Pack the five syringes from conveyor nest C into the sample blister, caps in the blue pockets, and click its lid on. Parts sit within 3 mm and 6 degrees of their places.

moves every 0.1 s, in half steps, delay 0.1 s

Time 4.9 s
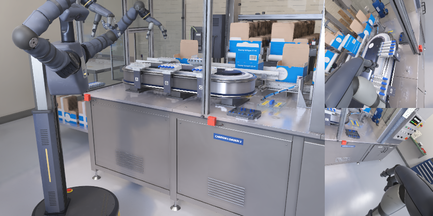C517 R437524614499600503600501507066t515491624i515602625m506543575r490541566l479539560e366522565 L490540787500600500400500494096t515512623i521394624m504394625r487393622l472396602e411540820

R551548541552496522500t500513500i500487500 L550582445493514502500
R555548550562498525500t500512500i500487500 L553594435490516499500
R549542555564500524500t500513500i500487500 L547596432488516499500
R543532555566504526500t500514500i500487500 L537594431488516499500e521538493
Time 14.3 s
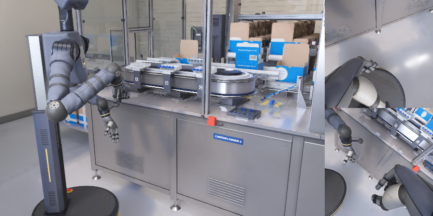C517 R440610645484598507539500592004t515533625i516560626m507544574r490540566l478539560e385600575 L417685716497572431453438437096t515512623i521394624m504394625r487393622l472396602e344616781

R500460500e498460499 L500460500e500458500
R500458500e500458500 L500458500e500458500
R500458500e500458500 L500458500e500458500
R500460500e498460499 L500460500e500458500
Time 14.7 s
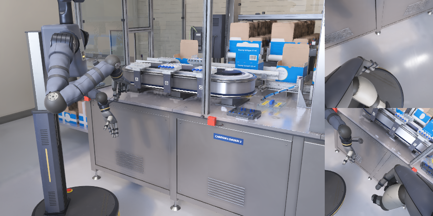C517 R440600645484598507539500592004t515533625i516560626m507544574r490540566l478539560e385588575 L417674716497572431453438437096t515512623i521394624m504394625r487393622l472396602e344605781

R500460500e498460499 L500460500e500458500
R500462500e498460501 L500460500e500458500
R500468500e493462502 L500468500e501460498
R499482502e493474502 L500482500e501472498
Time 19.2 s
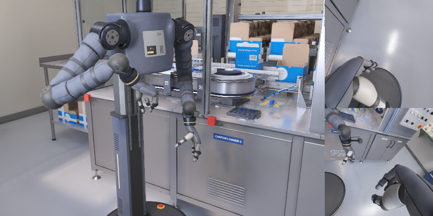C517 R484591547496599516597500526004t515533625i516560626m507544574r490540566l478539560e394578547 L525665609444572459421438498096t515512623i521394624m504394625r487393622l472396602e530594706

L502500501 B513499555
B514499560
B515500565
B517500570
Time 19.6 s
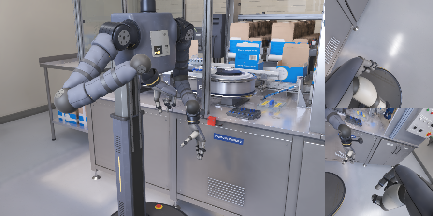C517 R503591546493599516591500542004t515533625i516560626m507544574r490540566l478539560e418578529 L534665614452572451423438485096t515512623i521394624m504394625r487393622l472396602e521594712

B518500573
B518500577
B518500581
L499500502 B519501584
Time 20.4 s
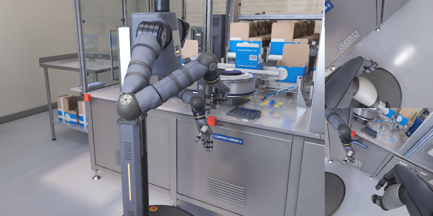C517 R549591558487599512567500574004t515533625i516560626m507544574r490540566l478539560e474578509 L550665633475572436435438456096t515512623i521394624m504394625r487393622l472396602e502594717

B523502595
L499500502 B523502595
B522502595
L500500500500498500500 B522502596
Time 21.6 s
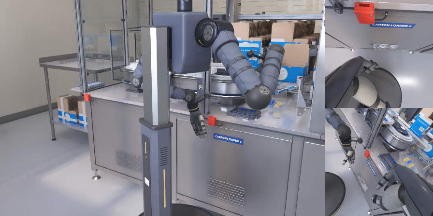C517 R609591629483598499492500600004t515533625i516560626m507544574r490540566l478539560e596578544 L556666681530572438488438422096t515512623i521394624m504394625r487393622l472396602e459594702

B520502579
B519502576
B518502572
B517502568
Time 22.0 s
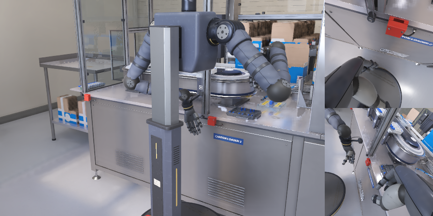C517 R614591656483598495469500595004t515533625i516560626m507544574r490540566l478539560e621578569 L550666694544572446506438422096t515512623i521394624m504394625r487393622l472396602e452594693

R499500498 B516502563
B515502559
B514502555
B513502550
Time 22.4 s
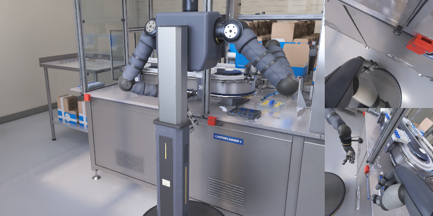C517 R614592675485598492454500589004t515533625i516560626m507544574r490540566l478539560e632578588 L544666703552572454519438424096t515512623i521394624m504394625r487393622l472396602e448594686

B512502544
B511501539
L500500500500502500500 B509501535
R501498498 B508501531
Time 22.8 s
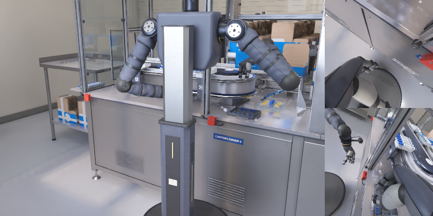C517 R611592692486598490442500581004t515533625i516560626m507544574r490540566l478539560e642578608 L538666709558572462530438427096t515512623i521394624m504394625r487393622l472396602e445594679

B507501526
L501500498 B505501520
B504501515
R501500498 B503501510
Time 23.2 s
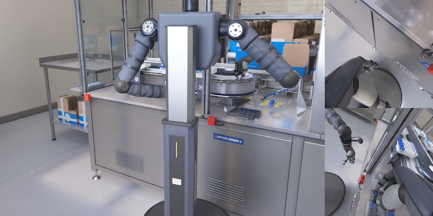C517 R608591701487598489435500576004t515533625i516560626m507544574r490540566l478539560e646578620 L534666713560572467535438430096t515512623i521394624m504394625r487393622l472396602e444594675

R501500498 B501501505
hold
hold
hold
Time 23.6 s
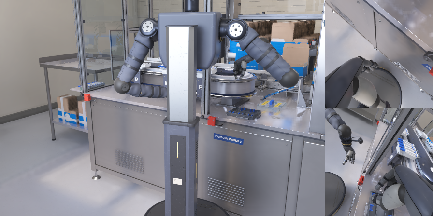C517 R608591703487598489434500575004t515533625i516560626m507544574r490540566l478539560e647578622 L533666713561572468537438431096t515512623i521394624m504394625r487393622l472396602e444594674

hold
R500498506 B500500500
R503492528496496499500
R506484555492494500500e521504591
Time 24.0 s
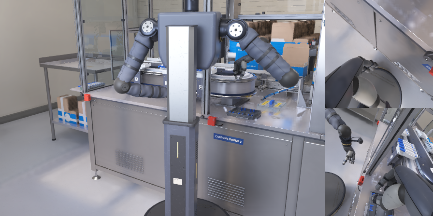C517 R607591704487598488434500575004t515533625i516560626m507544574r490540566l478539560e648578626 L533666713561572468537438430096t515512623i521394624m504394625r487393622l472396602e444594674

R506474586488492499500e514512634
R500470606485488500500e505506659
R492468616486486498500e508478662
R479466617486488498500e506452653
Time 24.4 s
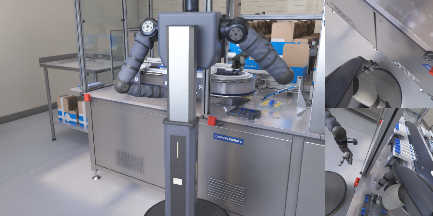C517 R608586723489597478428507569004t515533625i516560626m507544574r490540566l478539560e651577658 L533666713561572468537438431096t515512623i521394624m504394625r487393622l472396602e444594674

R463468612486488496500e497442642
R446476608488490497500e474448634
R429484601490492497500
R417488594492494498500
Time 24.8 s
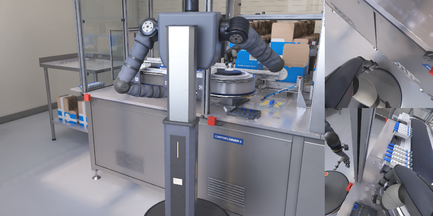C517 R601580744493594467423516562004t515533625i516560626m507544574r490540566l478539560e648568682 L533666713561572468537438430096t515512623i521394624m504394625r487393622l472396602e444594674

R409494585496496499500
R404496580498498499500
R399500574500498500500e432466575
R398504572500498500500e444446568
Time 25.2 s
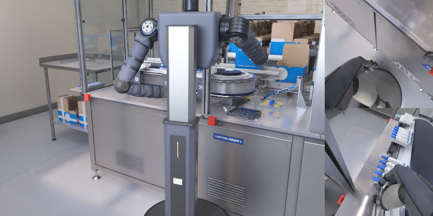C517 R582579763496592461421521558004t515533625i516560626m507544574r490540566l478539560e633562704 L533666713561572468537438431096t515512623i521394624m504394625r487393622l472396602e444594674

R401510569e438450560
R404514565e419468553
R415520554e421482539
R436522539e443482528
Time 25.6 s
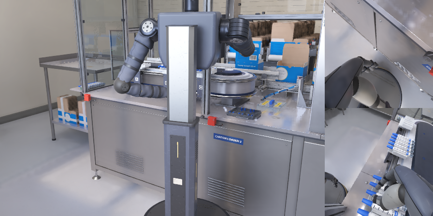C517 R561580778497592460420522556004t515533625i516560626m507544574r490540566l478539560e618552718 L533666713561572468537438431096t515512623i521394624m504394625r487393622l472396602e444594674

R463516521
hold
hold
hold
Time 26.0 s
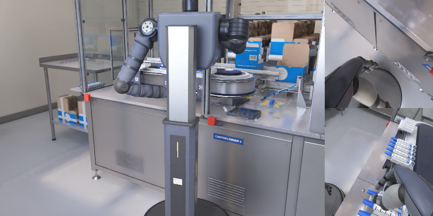C517 R552583783497592461420521557004t515533625i516560626m507544574r490540566l478539560e609549722 L533666713561572468537438431096t515512623i521394624m504394625r487393622l472396602e444594674

R500516500e504502499
R501534502e509498498
R502538501e509500498
R502532501e509498498
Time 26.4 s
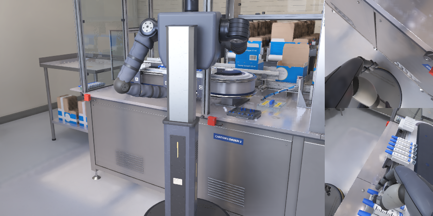C517 R552587784496592461420521557004t515533625i516560626m507544574r490540566l478539560e610550721 L533666713561572468537438431096t515512623i521394624m504394625r487393622l472396602e444594674

R501518498e506498500
R500504500
hold
hold
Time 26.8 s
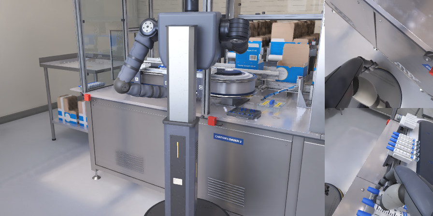C517 R552591784496592461420521557004t515533625i516560626m507544574r490540566l478539560e612549721 L533666713561572468537438431096t515512623i521394624m504394625r487393622l472396602e444594674

hold
hold
Rt500502500i500499500
Rt500506500i501495500
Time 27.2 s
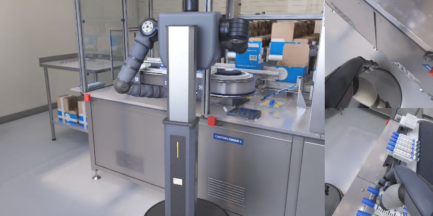C517 R552591784496592461420521557004t515533625i516560626m507544574r490540566l478539560e612549721 L533666713561572468537438431096t515512623i521394624m504394625r487393622l472396602e444594674

hold
Rt500502499i500498499
Rt501506498i501494498l500500499
Rt501510496i501490496m500500497r500500497l501500497
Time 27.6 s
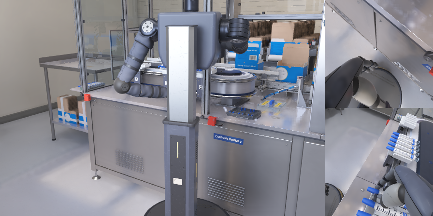C517 R552591784496592461420521557001t515535625i516559626m506544574r490540566l478539560e612549721 L533666713561572468537438431096t515512623i521394624m504394625r487393622l472396602e444594674

Rt502513496i502489496
Rt501512496m500500497r500500497
Rt501512496i502489496m500500497r500500497l501500497
Rm500500497
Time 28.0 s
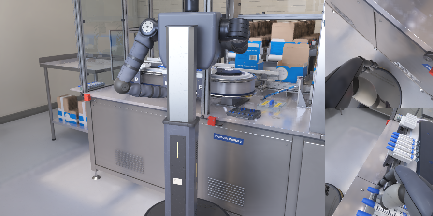C517 R552591784496592461420521557000t515535624i516558625m507544571r490540563l479539557e612549721 L533666713561572468537438431096t515512623i521394624m504394625r487393622l472396602e444594674

Rm500500497r500500497
Rm500500497r500500497l500500498
R502486499
R502462499m500500497r500501497l500501498
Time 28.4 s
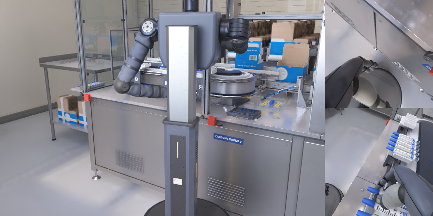C517 R552591784496592461420521557000t515536624i516558625m507544568r491540560l479539554e612549721 L533666713561572468537438431096t515512623i521394624m504394625r487393622l472396602e444594674

R520442487
R550436470t502512496m500500497l500501499
R578450450
R596474437m500501498r499501499l500501499e597508449
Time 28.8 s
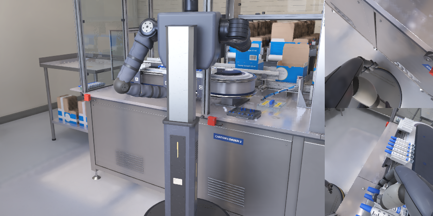C517 R559579779496592462420521557000t515536624i516558625m507544564r491541557l479540552e623546717 L533666713561572468536438431096t515512623i521394624m504394625r487393622l472396602e444594674

R602492428e598514437
R603500424498500501500e592518427
R600506421499498504500r500502499l500501499e586518420
R598510421501498504500e582514410
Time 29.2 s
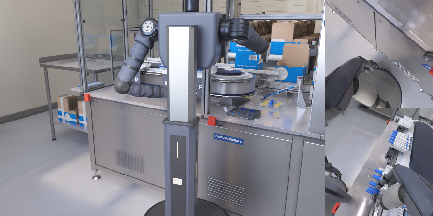C517 R579577766496592462421520557001t515536624i516558625m507545563r490542556l478541551e639549706 L533666713561572468537438431096t515512623i521394624m504394625r487393622l472396602e444594674

R595516418501500504500
R591526415501500504500
R581544416502498507500
R567564419504498507500
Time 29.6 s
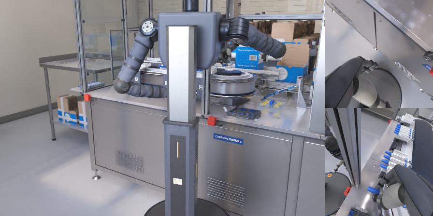C517 R599581748493593463420516558001t515536624i516558625m507545563r490543556l478542551e656552685 L533666713561572468537438431096t515512623i521394624m504394625r487393622l472396602e444594674

R545588431504500507500
R527606447504500507500
R509618465502500507500
R496622482503500505500
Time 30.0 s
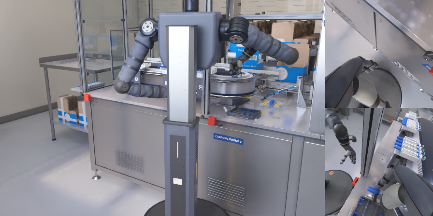C517 R610599733488594467419510558001t515536624i516558625m507545563r490543556l478542551e662558663 L533666713561572468537438430096t515512623i521394624m504394625r487393622l472396602e444594674

R489622493503500503500e480540488
R488620499503500503500e475540500
R489606501
R493584502
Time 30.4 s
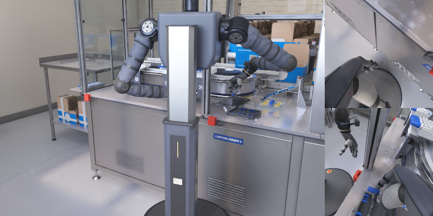C517 R608626731484594468418506558001t515536624i516558625m507545563r490543556l478542551e658567659 L533666713561572468537438431096t515512623i521394624m504394625r487393622l472396602e444594674

R495550503
R498520501
hold
hold
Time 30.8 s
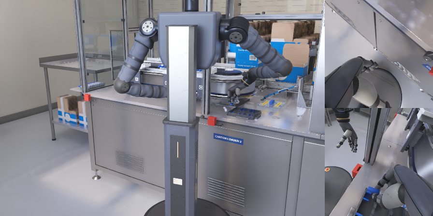C517 R607638731484594469418505558001t515536624i516558625m507545563r490543556l478542551e654572661 L533666713561572468537438431096t515512623i521394624m504394625r487393622l472396602e444594674

hold
hold
R502512499500506500500
R507528496500510500500
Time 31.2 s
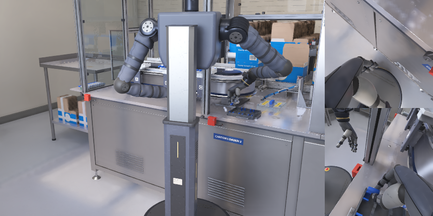C517 R607638731484594469419505558001t515536624i516558625m507545563r490543556l478542551e654572661 L533666713561572468537438431096t515512623i521394624m504394625r487393622l472396602e444594674

R505536495500508500500
R502534499502506501500
R500532500
R500526500
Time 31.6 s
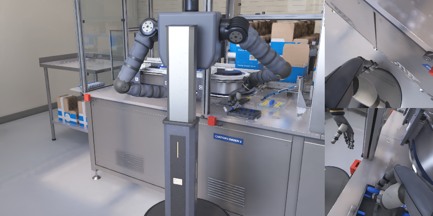C517 R608646731482594470422505563001t515536624i516558625m507545563r490543556l478542551e653575659 L533666713561572468537438430096t515512623i521394624m504394625r487393622l472396602e444594674

R500514500
hold
Rt503512496
R500500500
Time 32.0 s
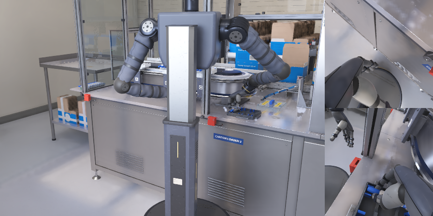C517 R608648731482594471422505563001t515536624i516558625m507545563r490543556l478542551e651576659 L533666713561572468537438431096t515512623i521394624m504394625r487393622l472396602e444594674

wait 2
Rt502509497i501492497
Rt500503499i500497499
Rt500499500i500501500
Rt500498500i500502500
Rt500497500i500503500
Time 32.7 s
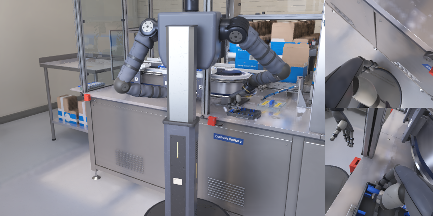C517 R608648731482594471422505563003t515534624i516559625m507545563r490543556l478542551e651576659 L533666713561572468537438431096t515512623i521394624m504394625r487393622l472396602e444594674

Ri500503500
Rt500498500m500500501
Rt500498500m500500502r500499502l500499501
Ri499501500m500499507r500498506l501498505
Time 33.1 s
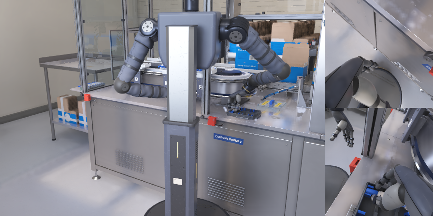C517 R608648731482594471422505563007t515532624i516562625m507545563r490543556l478542551e651576659 L533666713561572468537438431096t515512623i521394624m504394625r487393622l472396602e444594674

Rm500499504r500498505l500498504
Rr500499503
Rm500500502r500500502l500500502
Rr500500502
R500496500m499500506r500499505l501499505
R500472500t500505499i500496499r500499503l501499503
